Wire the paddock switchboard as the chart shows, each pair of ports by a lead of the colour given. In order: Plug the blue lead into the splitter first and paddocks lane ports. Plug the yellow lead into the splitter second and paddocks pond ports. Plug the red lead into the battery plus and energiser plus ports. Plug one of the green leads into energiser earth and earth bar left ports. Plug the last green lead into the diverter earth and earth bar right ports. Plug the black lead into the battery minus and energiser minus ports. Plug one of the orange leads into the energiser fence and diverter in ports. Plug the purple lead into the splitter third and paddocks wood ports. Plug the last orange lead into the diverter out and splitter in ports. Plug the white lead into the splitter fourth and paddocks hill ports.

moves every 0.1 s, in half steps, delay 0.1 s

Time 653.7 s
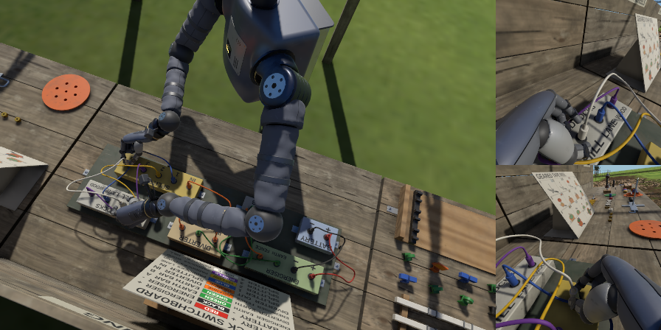C564 R413750370473573438406494534001t515537623i516559626m506545563r490543556l479542551e455716472 L415747329452573549576506565019t514478624i515431625m507457574r490460566l478461560e525680298

L498500500
L498500500t501498500e494494498
hold
hold
hold
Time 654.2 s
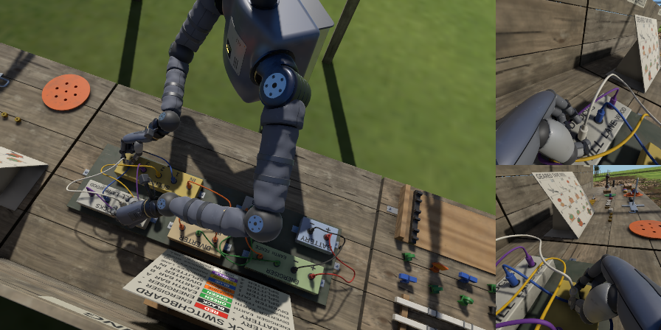C564 R413750370473573438406494534001t515537623i516559626m506545563r490543556l479542551e455716472 L415747329452572550576506565016t515475624i515431625m507457574r490460566l478461560e524679297

L498500500
hold
hold
L498502500
hold
hold
hold
L500502502
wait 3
Lt500496500i500504500
hold
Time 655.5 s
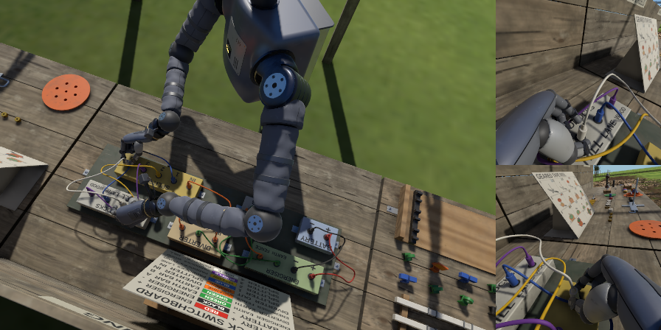C564 R413750370473573438406494534001t515537623i516559626m506545563r490543556l479542551e455716472 L415747329452572550576506565016t515475624i515431625m507457574r490460566l478461560e524679297

Lt500496500i500504500
Lt500496500i500504500
Lt500496500i500504500
Lt500496500i500504500
Lt500496500i501504500
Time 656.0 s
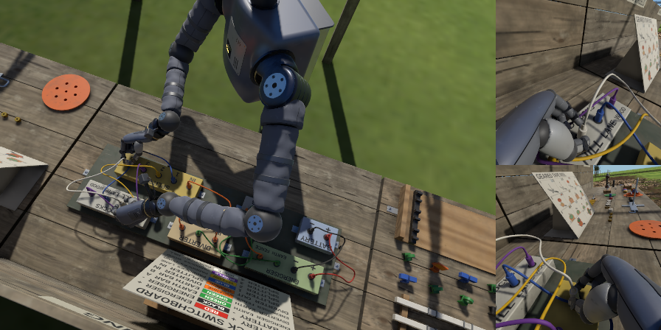C564 R413750370473573438406494534001t515537623i516559626m506545563r490543556l479542551e455716472 L415747329452572550576506565007t515469624i515437625m507457574r490460566l478461560e524679297

Lt500496500i501504500
Lt499500500i500501500
Lt501489497i502511497m500500499r500500499l501500499
Lt502478492i503521492m500500497r500500497l501500497
Lt503471488i505528487
Lm500500497r500500497l501500497
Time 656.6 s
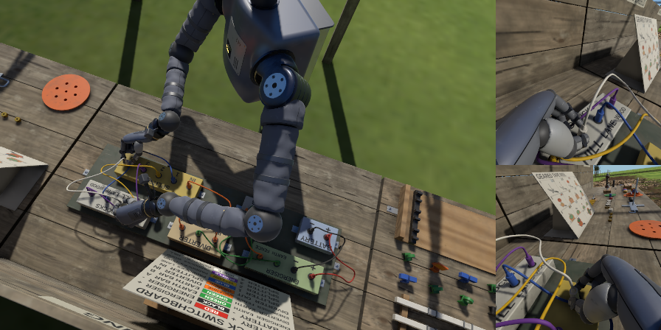C564 R413750370473573438406494534001t515537623i516559626m506545563r490543556l479542551e455716472 L415747329452572550576506565002t515466624i516441625m507457573r490460565l479461559e524679297

Lm500500497r500500497l501500497
Li505527487m500500497
Lm500500497r500500497l500500498
Lm500500497r500499497l500500498
L498504500t505463481i507536480m500500497l500500498
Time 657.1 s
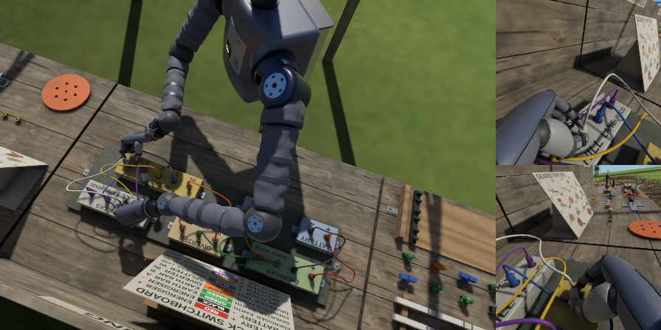C564 R413750370473573438406494534001t515537623i516559626m506545563r490543556l479542551e455716472 L415747329452572550576506565001t515465624i516441625m507457568r490460560l479461554e524679297

L500510500502500498500t505461479i507538477m500500497r500499498l500499498
L500518502504500494500i508538477m500500497r500499498
L500524502504500494500m500499498
L502530500504500494500
L504536502504500492500t505461479m500499499r499499499l500499499
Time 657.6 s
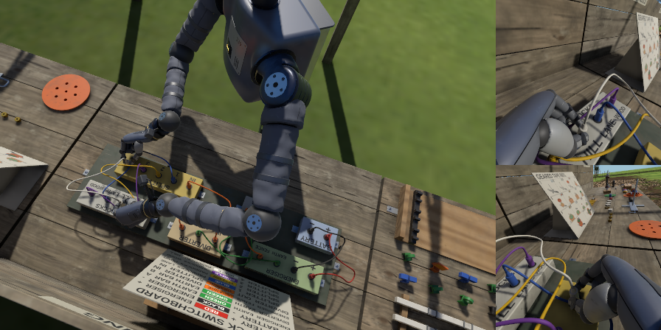C564 R413750370473573438406494534001t515537623i516559626m506545563r490543556l479542551e455716471 L414747329453572552576503565000t516464624i516441625m507456564r490458557l479460552e523679297

L504538502502500490500
L502534504502500492500
L502532504
hold
hold
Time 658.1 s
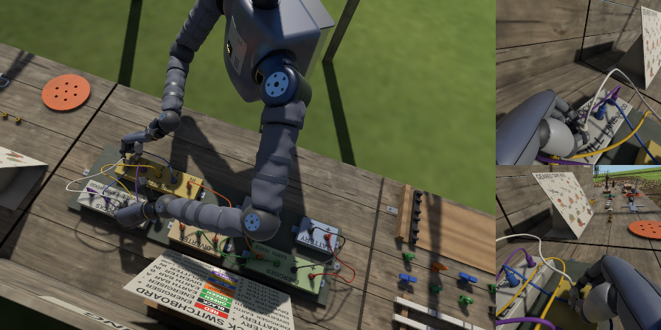C564 R413750370473573438406494534000t515537623i516559626m506545563r490543556l479542551e455716471 L415749329455572553576500565000t518464624i516441625m507455563r490458556l478459551e522678297

hold
hold
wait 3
L500524506498502498500
L500510504492502506500
L500504504492500508500
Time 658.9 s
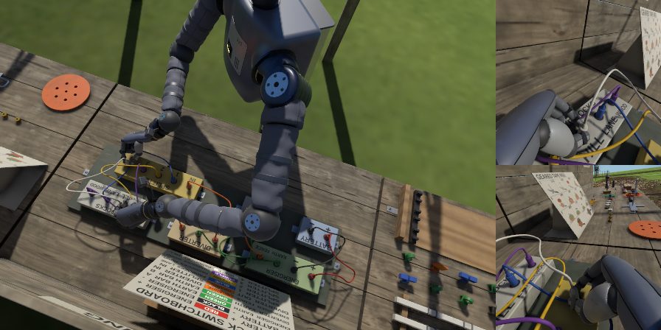C564 R413750370473573438406494534001t515537623i516559626m506545563r490543556l479542551e455716471 L415749329454572552576502564000t518464624i516441625m507455563r490458556l478459551e522678298

L498504502496500504500
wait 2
Rt504532485i507465481r499500500 Lt503465482i508536480m500500501
Rt502516494i503481492m500500502r500499502l500500502 Lt500482492i504519491m500502503r500502502l500501501
Rt500496500i500501499m500499506r500498507l501497505 Lt498503499i500498499m499500506r500502507l501502505
Rt500489501i499509500m500499506r500498509l501497506 Lt498511500i499491500m499501506r500502509l501502508
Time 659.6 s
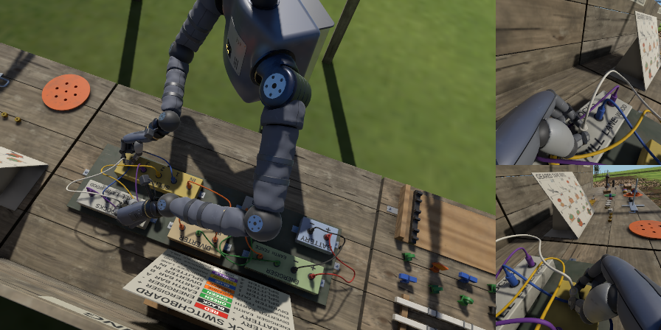C564 R413750370473573438406494534001t515536623i516559626m506545564r490542557l478542552e455716472 L415749329453573550576506564001t517464624i516441625m507456564r490458557l478459551e524681298

Rt499487501i499510500l501498506 L498504502t497512501i498490500m500500505
Rt499489501i499509500m500500502l500500504 Lt497512501i498491501r500499503
Rt500496500i500503499m500500502l500500502 Li499497500m500500502r500500501
Ri500499500m500500502r500500501 Lt499505500m500500502l500500501
R500486502m500500502 L504490498m500500502
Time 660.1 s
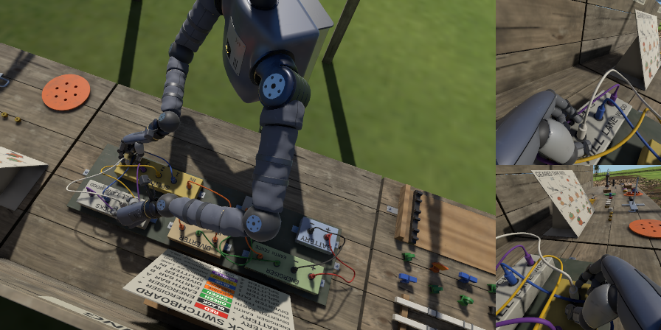C564 R413751370473574438406495534018t515524624i515570625m507544570r490540566l479539559e455717472 L414749329453573550577506564019t515477624i515430625m507457571r490460565l479461559e524681298

R500460506t500501500m500500502 L504474494t499501500m500500502
R499434516m500500502e481488515 L505452488t499500500
R499414528e473484523 L503432484t500497500
R492406540m500500502e471482529 L499422482498500500500t501496500
R486410549e473482535 L493420486
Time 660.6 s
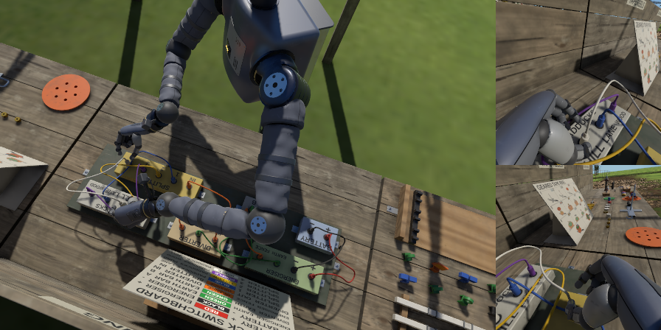C564 R413738373473574438406494534017t515525624i515569626m507544573r490540566l479539560e451714475 L415740327452573550576506564020t514479624i515431625m507457573r490460566l478461560e526674295

R479418559e472478545 L490422490498500498500t501498500
R473426569 L490424494
R469436577 L492428500
R466448583e481470573 L496434508
R464460585e485466581 L499444516
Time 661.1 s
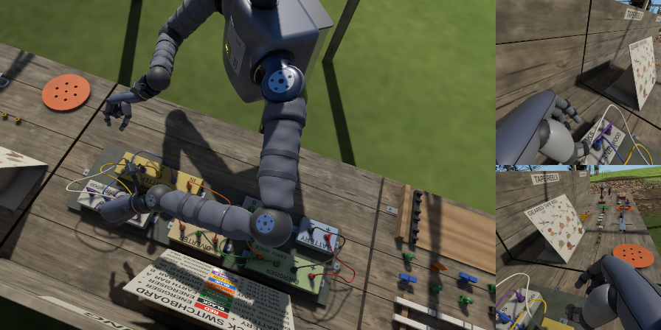C564 R407716390473574438406495534016t515525624i515569626m507544574r490540566l479539560e445709488 L413719324453574549576506564017t515475624i515431625m507457573r490460566l478461560e526660291

R462470582e493466582 L505456522502500502500
R467482571 L507474520
R474492555 L507488512
R484498535 L506498506
L502502502
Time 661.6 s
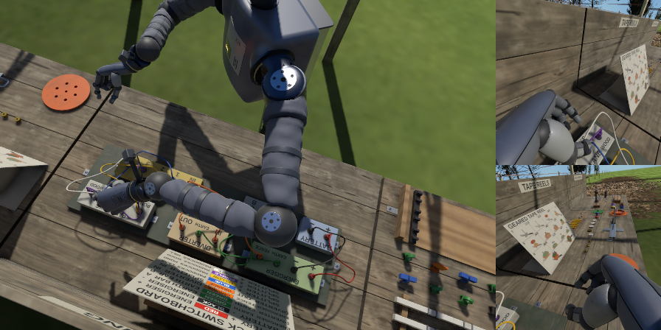C564 R398709410473574438406495534016t515525624i515569626m507544574r490540566l479539560e443701508 L414709329452573549576506565017t515475624i515431625m507457573r490460566l478461560e528656290

R498500502
hold
hold
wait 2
L502498500
hold
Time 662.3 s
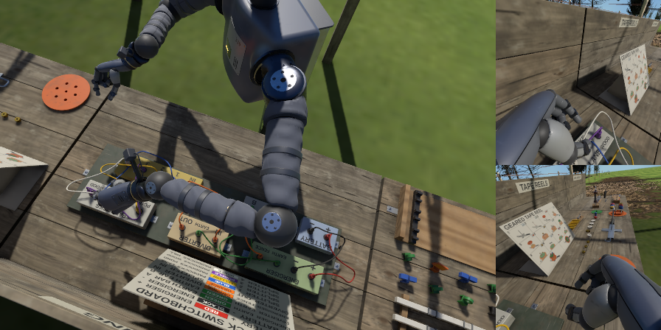C564 R397709412473574438406495534016t515525624i515569626m507544574r490540566l479539560e444700510 L415709329452573549576506565017t515475624i515431625m507457573r490460566l478461560e528656290

hold
hold
hold
hold
hold
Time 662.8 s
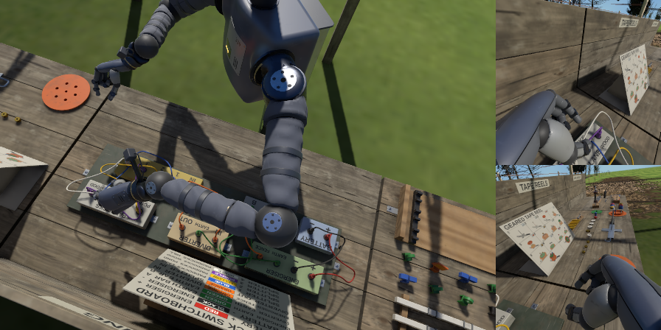C564 R397709412473574438406495534016t515525624i515569626m507544574r490540566l479539560e444700510 L415709329452573549576506565017t515475624i515431625m507457573r490460566l478461560e528656290

hold
hold
hold
hold
hold
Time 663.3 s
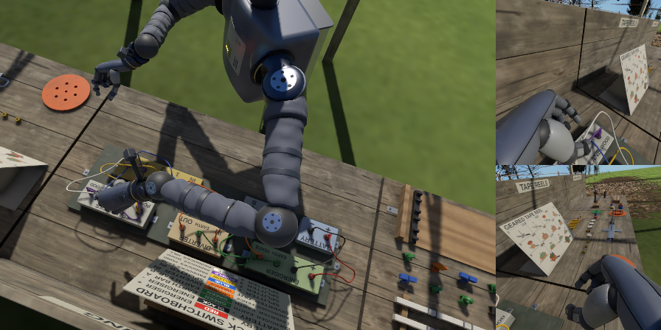C564 R397709412473574438406495534016t515525624i515569626m507544574r490540566l479539560e444700510 L415709329452573549576506565017t515475624i515431625m507457573r490460566l478461560e528656290

done
